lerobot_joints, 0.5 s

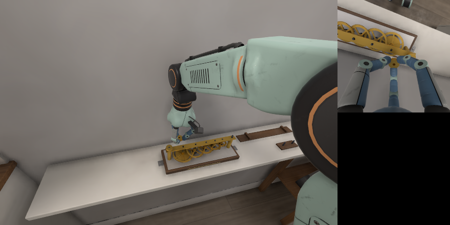R joints -8 5 100 -1 65 -69, 424 62 126, -1 1 -100, 21 98 1, 18, tips 0 -15 146, 14 8 146, -16 9 147. Torso joints 156. Base. Camera 65 190 558, 75 -18 -63, -23 -97 0
{"j1.pos": -8.4, "j2.pos": 4.7, "j3.pos": 99.7, "j4.pos": -1.3, "j5.pos": 64.8, "j6.pos": -68.8, "grip.pos": 13, "thumb_x.pos": 0.0, "thumb_y.pos": -15.5, "thumb_z.pos": 146.0, "index_x.pos": 14.4, "index_y.pos": 8.3, "index_z.pos": 146.2, "middle_x.pos": -16.4, "middle_y.pos": 9.5, "middle_z.pos": 146.5, "t1.pos": 156.2, "forward.pos": 0.0, "left.pos": 0.0, "turn_left.pos": 0.0}

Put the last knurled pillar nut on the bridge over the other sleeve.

{"j1.pos": 4.0, "j2.pos": 2.9, "j3.pos": 101.8, "j4.pos": 0.8, "j5.pos": 64.1, "j6.pos": -102.9, "grip.pos": 2, "thumb_x.pos": 0.0, "thumb_y.pos": -5.8, "thumb_z.pos": 141.9, "index_x.pos": 0.4, "index_y.pos": 2.3, "index_z.pos": 139.2, "middle_x.pos": -2.4, "middle_y.pos": 0.5, "middle_z.pos": 138.5, "t1.pos": 156.2, "forward.pos": 0.0, "left.pos": 0.0, "turn_left.pos": 0.0}
